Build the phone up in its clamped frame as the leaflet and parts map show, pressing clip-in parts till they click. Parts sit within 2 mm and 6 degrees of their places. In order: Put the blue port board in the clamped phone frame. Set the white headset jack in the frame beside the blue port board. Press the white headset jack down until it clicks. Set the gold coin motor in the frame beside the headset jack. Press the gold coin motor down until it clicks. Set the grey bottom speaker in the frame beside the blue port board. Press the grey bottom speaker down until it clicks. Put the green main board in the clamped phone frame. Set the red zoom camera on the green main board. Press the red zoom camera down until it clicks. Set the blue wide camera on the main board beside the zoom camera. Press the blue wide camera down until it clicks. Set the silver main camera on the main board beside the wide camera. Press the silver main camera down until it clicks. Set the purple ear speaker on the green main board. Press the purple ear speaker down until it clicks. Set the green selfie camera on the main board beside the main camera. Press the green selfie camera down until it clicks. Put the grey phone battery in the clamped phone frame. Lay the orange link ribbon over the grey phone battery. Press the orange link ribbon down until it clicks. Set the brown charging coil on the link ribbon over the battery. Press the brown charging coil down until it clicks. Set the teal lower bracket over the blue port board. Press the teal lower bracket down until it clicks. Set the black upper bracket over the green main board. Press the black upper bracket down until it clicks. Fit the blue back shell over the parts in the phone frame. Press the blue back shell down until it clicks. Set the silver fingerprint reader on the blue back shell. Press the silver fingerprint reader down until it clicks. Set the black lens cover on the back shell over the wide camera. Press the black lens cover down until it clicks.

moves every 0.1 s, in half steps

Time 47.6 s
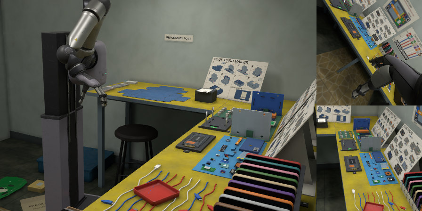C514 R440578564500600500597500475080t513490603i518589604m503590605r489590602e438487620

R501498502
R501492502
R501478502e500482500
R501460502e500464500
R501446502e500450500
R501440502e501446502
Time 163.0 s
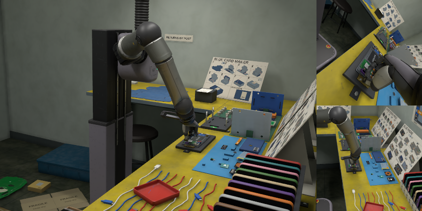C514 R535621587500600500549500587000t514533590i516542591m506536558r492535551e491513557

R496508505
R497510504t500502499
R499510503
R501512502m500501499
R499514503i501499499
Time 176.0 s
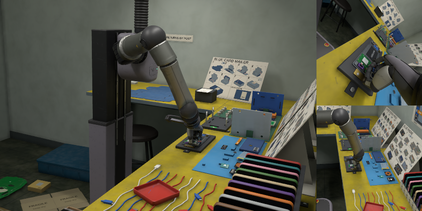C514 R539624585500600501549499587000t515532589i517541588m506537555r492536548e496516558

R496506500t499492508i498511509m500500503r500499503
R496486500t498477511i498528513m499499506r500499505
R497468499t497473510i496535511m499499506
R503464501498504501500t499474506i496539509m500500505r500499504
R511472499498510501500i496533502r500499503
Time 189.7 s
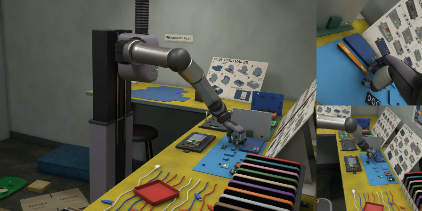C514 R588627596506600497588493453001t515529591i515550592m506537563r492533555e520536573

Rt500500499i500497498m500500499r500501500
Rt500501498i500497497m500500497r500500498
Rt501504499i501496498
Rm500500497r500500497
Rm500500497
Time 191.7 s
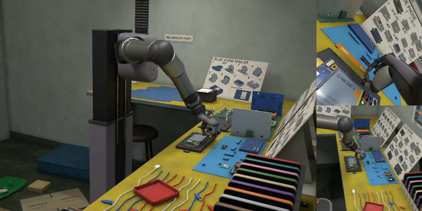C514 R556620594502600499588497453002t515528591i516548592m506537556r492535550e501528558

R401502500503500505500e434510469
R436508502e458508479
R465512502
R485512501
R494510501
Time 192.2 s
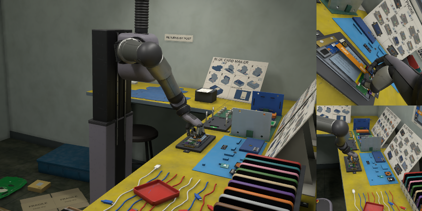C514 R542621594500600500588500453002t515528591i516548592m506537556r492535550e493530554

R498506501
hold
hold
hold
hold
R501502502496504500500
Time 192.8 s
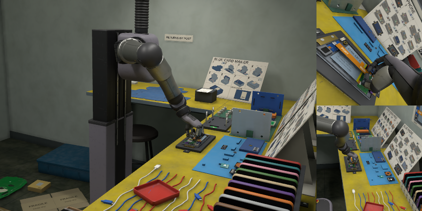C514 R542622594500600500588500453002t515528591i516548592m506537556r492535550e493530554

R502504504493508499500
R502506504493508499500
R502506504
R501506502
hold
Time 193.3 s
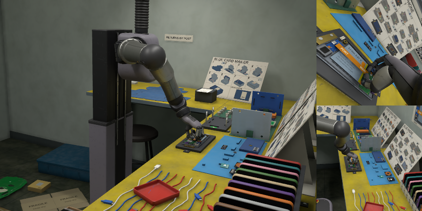C514 R542624594500600497587498450002t514528591i516548592m506537556r492535550e496532555

R501502502
R501502502t501503498i500498499r500500499
Rt500501500i500499500r500500499
Rt500499500i500501500r500500501
Rt500498500i500502500r500500501
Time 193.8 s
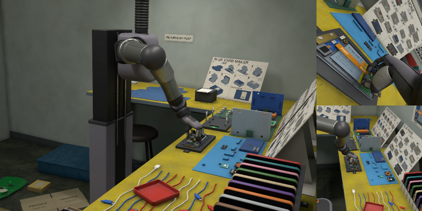C514 R542624594500600497587498450002t514528591i515548592m506537556r492535550e496532555

Rt500496500i500504500
Rt500497500
Ri499504500
hold
Ri499503501
R501496502
R502492504t500504500i500497501m500500507r500499505
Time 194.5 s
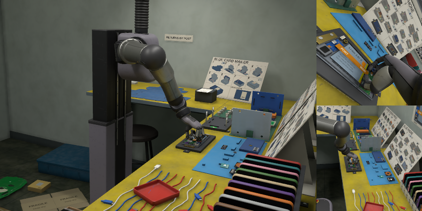C514 R542624594500600497587498450007t514525591i515552592m506537556r492535551e496532555

R504488512t500505500i500495500
R509486522501500502500i501494500
R515488537503500501500t500503500i501494500
R521490548504500500500t500502500i501495500
R521494545504500500500t500502500i501495499
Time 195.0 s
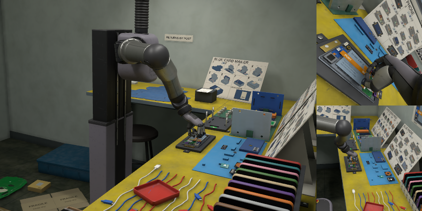C514 R544622599500600498587499450000t514530591i516546592m506537563r492534555e500532557

R518496538504500500500t500503500
R511498526t500504500
Rt500505500
R502498508t500505500
Rt500501499i500498499m500500499
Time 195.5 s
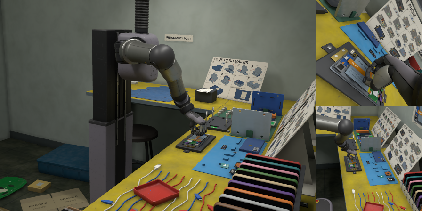C514 R547621604500600500587500450000t514534591i516543592m506537563r492534555e504532559

Rt500502498i500496498m500500497r500500498
Rt501502498
Rm500500497r500500497
Rm500500497
Rr500500498
Rr500501498
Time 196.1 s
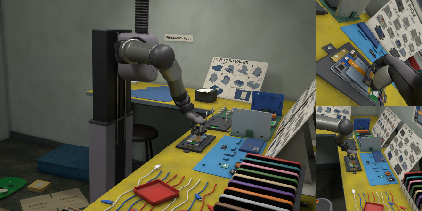C514 R547621604500600500587500450000t514533591i516542591m506537558r492534552e504532559

R501502502i500498499
R503506505
R501508506
R501508506t500502499
R502508504i501499499
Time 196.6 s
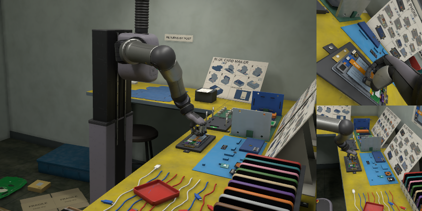C514 R547623605500600500587500450000t514533591i516542591m506537558r492535551e505533560

R501510502
R499514503
R499516503e500516500
R499518503t501501499
R501522502t501503498i500497498m500500499
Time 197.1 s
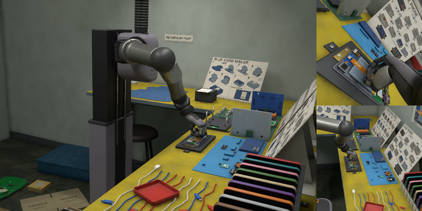C514 R547624605501600500587499450000t514533589i517542590m506537558r492535551e505535560

R501524502m500500498r500500499
R499526503r500501498
R498526501t501504500i500496500m500500498
R498526501
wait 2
R498518501t502502502i500499502
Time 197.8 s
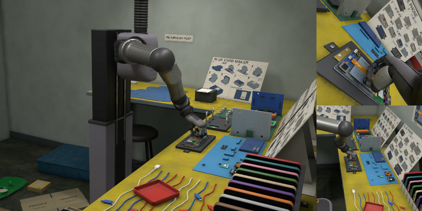C514 R547625605502600500587499450000t513533588i517542588m506537555r492536549e505536560

R498508501t501491505i498511505m500500502r500499502
R500492500t500481505i497524505m500498504r500498505
R501476497t499475505i496529505m499499507r500498506
R509472482t499474503i496527502m499500505
R518476461t500485500i498518499m500501504
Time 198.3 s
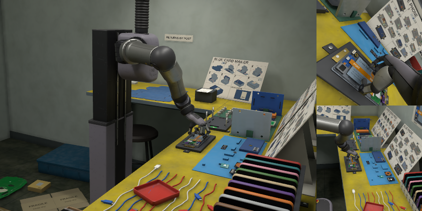C514 R548622604500600500587500450027t513512593i513568594m505536561r492533554e504533560

R535486430500498500500t500495499i499505499e456476476
R550494402500496500500i500499500m500500501
R562498377500496500500t500502500i501496501
R566498366500494500500
R570496362
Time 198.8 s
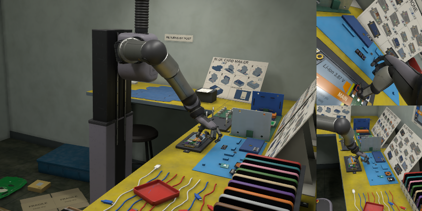C514 R557621584500600500588501452034t513507592i513572593m505536563r492534555e496528555

R570496362499494498500
R570496362e504492503
R570498362499494498500
R568498363
R565500369500496500500
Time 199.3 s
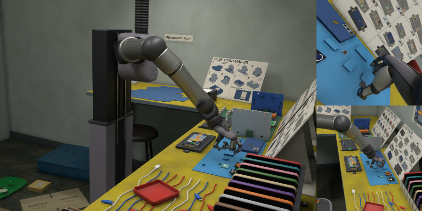C514 R571622556499600501589501455033t513508592i513571593m505536563r492534555e497525557

R557504389499496498500
R548508414
R531510448
R517508473
R507506492
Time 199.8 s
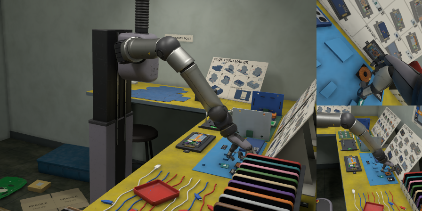C514 R579624539500600501590500457033t513508592i513571593m505536563r492534555e509525564

hold
hold
hold
hold
R499502503
R499506503500498500500
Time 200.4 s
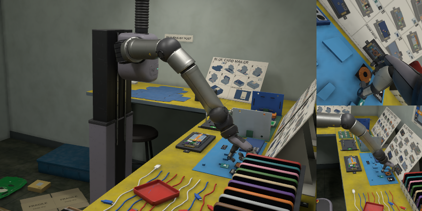C514 R580624539500600500590500457033t513508592i513571593m505536563r492534555e510526564

R499510503
R499512503
R499512503
hold
R499504503
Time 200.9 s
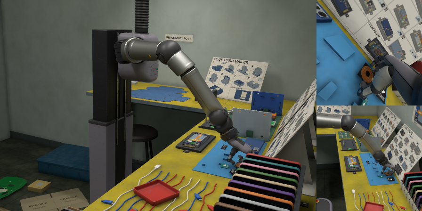C514 R580627539500600500591500458033t513508592i513571593m505536563r492534555e510528564

hold
hold
Rt500504498i500496498
Rt500505498i500495498
hold
Rt500505499i500496499
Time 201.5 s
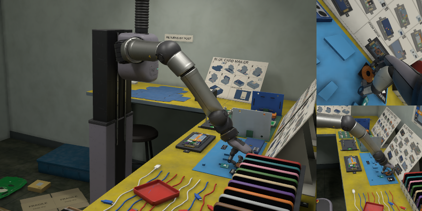C514 R580627539500600500591500458027t513512591i513567591m505536563r492534555e510529564

Rt501505500i501495500
Rt500503500i500498500
Rt500501500i500498500m500500499
Rt500503499i500497499m500500497r500500498
hold
Rt501504499i501496499m500500497r500500497
Rm500500497
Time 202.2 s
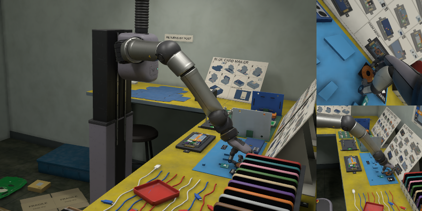C514 R580627539500600500591500458024t513514590i513565591m505537559r492534553e510529564

Rr500500498
Rm500500497r500500498
Rr500500498
hold
R501494502t499504499m500501498r500501498
R499486503
R497476506
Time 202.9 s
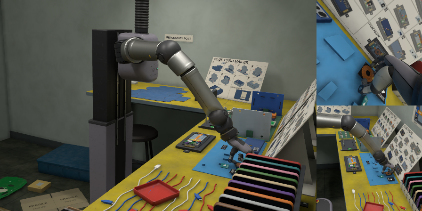C514 R580627539500600500591500458024t513514590i514565591m505537555r492534549e510528564

R492466515e477474487
R481466537r499501499
R463478571
R449486606
R439490629
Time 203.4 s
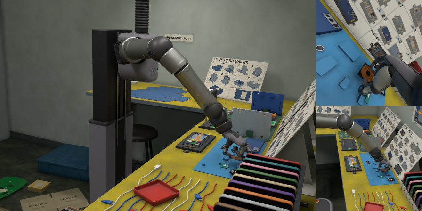C514 R575622548499600501590501457024t513514590i514565591m505538554r491535548e501525558

R435490642
R431492649
R430494652500500500500e478516489
R428496652
R428498651
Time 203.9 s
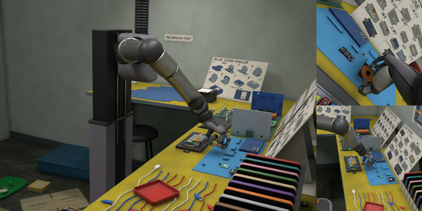C514 R561621578500600500590500457024t513514590i514565591m505538554r491535548e493528554

R427498649
R432500637
R443502616
R459504582e536530517
R476506549
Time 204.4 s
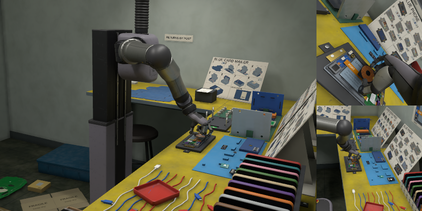C514 R549622603500600500590500457024t513514590i514565591m505538554r491535548e501533558

R490506523t501503500
R496504509
hold
hold
hold
hold
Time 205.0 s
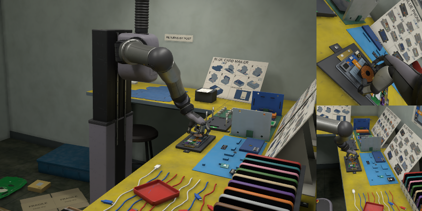C514 R547622606500600500590500457024t514514591i514565591m505538554r491535548e503535559

R499502498511502492500
R499504498519504485500
R496506497521504484500
R496506500
R498506501
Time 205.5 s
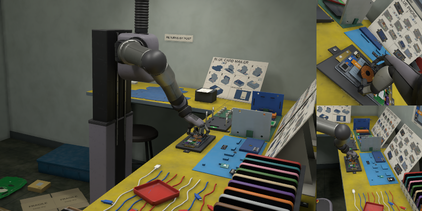C514 R547623606507599510590498456024t514514591i514565591m505538554r491535548e497537556

Rt500503499i500497499
R501502502502500499500t500501500i500499500
Rt500499500i500501500
Rt499498500i500502500
Rt498496501i500504500
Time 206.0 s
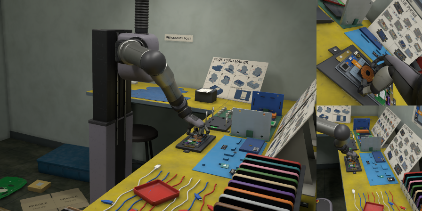C514 R547624606508599512590498456026t513513591i514566591m505538554r491535548e496537555

Rt499497500
Rt499498501i500502500
Rt499498500
hold
R499496503t500498500
R499492503498500501500t501502500i500496500m500499508r501498508
R501490502489500506500t501504500i500495500
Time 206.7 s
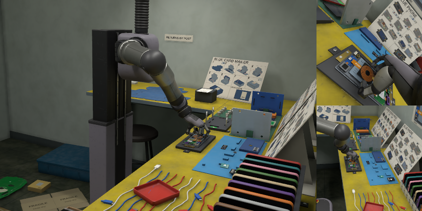C514 R547623606507599511590498456028t513511591i514567591m505537558r492534551e496537555

R501490502483500511500i500495500
R501492502481500512500t500505500i500495500
R501494502483500511500i500495500
hold
Rt501502500
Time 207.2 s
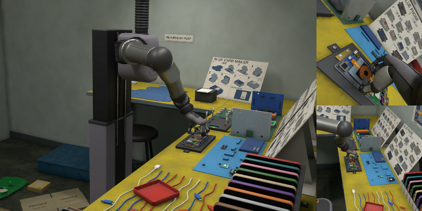C514 R547622605501600501590500456019t513517591i514560591m505537562r492533556e502534558

hold
R501498502498500501500t501502500
Rt500500499i500498499m500500499r500500499
Rt500501500i500501500m500500501r499500500
Ri500501500m500500501
Rm500500501
hold
